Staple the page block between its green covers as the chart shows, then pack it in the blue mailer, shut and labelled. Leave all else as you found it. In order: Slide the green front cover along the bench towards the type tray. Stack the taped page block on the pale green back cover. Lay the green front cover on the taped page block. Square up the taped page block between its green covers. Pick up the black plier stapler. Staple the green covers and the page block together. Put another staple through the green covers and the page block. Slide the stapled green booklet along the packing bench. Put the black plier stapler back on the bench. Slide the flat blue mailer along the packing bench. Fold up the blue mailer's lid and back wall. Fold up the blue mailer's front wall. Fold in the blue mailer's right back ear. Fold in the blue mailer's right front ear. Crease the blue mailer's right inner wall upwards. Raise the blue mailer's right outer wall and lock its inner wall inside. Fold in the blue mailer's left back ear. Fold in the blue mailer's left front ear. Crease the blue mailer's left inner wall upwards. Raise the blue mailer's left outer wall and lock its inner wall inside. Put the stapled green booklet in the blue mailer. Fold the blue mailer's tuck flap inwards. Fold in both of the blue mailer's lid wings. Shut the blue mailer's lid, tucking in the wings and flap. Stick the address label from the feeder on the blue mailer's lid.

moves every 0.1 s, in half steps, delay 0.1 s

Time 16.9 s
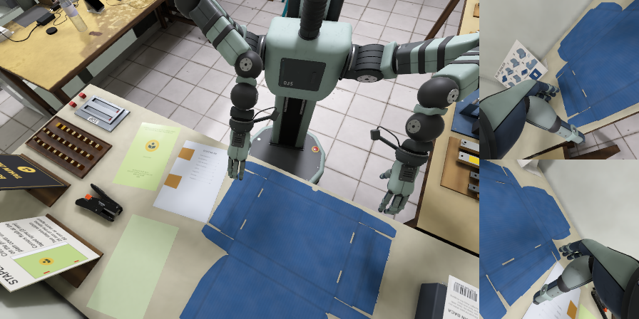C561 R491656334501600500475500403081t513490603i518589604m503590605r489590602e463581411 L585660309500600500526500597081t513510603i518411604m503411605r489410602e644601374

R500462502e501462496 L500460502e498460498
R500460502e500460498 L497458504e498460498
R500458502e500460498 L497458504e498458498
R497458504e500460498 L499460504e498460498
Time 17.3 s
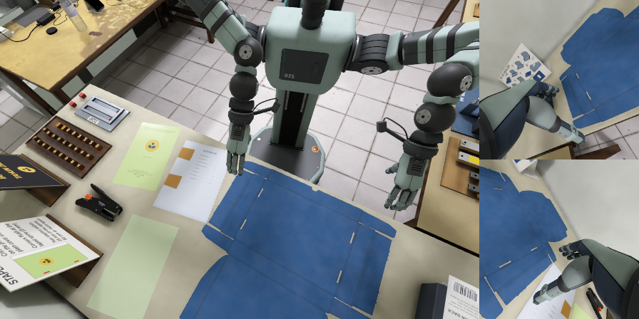C561 R491648334501600500475500403081t513490603i518589604m503590605r489590602e463573411 L585651309500600500526500597081t513510603i518411604m503411605r489410602e643593374

R497460504e499460496 L500460502e498460498
R500468502e499462492 L500466502e499462494
R500482502e499474490 L500480502e499474494
hold
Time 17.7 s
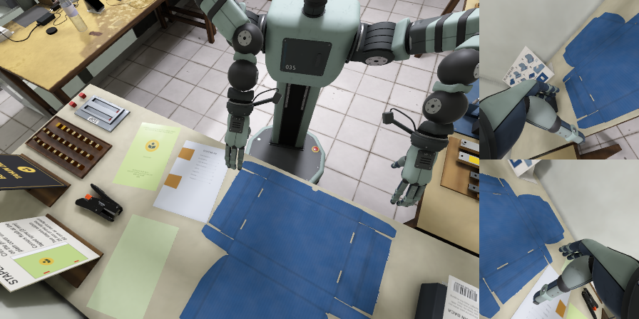C561 R491640334501600500475500403081t513490603i518589604m503590605r489590602e463562410 L585644309500600500526500597081t513510603i518411604m503411605r489410602e644583374

hold
hold
hold
hold
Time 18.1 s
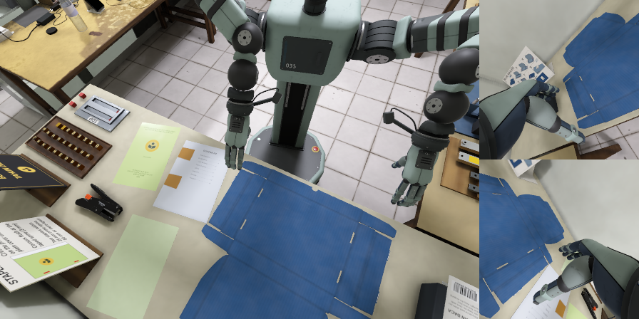C561 R491640334501600500475500403081t513490603i518589604m503590605r489590602e463562410 L585644309500600500526500597081t513510603i518411604m503411605r489410602e644583374

R475510488502488500500 L459504492502512498500
R451524473506474499500 L420512481505526497500
R436532465508470499500 L401518474507532497500
R434532464508470499500 L399516474507532497500
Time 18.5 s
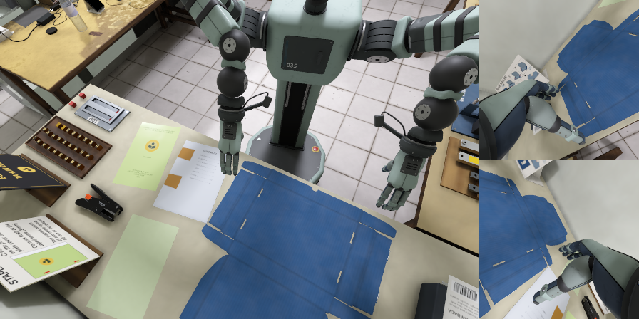C561 R485644330501600503487503401081t513490603i518589604m503590605r489590602e458566410 L575646306502600503537497593081t513510603i518411604m503411605r489410602e637581370

R442528468508470499500 L406516477507530497500
R449524473506472501500 L416514482504528499500
R470514484502482500500 L449508491502518500500
L482500497
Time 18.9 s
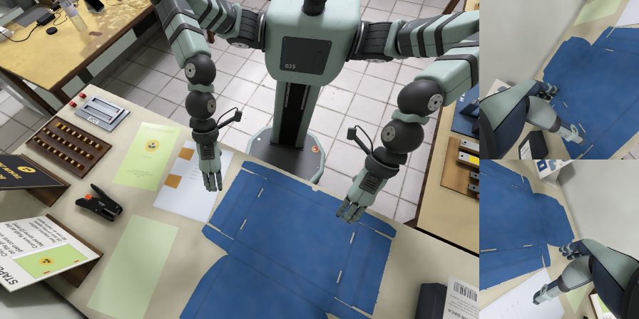C561 R473650323500600508508508401081t513490603i518589604m503590605r489590602e451573406 L555650301505600507556492582081t513510603i518411604m503411605r489410602e621579360

hold
R503496505
hold
hold
